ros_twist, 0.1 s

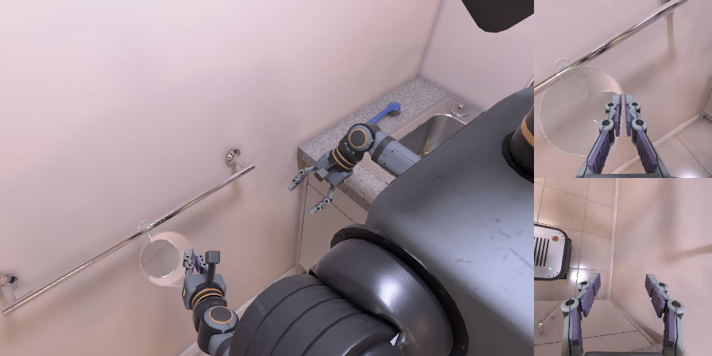R 454 -172 52, 28 50 -82, 94 4 34, 70. L 482 151 62, 89 -25 -38, -39 -85 -36, 5. Camera 33 291 826, 52 -42 -75, -63 -77 -1

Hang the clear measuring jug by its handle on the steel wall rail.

right_twist: {linear: {x: 0.000, y: 0.000, z: 0.000}, angular: {x: 0.00, y: 0.00, z: 0.00}}
right_gripper: {position: 0.070}
left_twist: {linear: {x: 0.000, y: 0.000, z: 0.000}, angular: {x: -0.01, y: -0.07, z: 0.00}}
left_gripper: {position: 0.045}
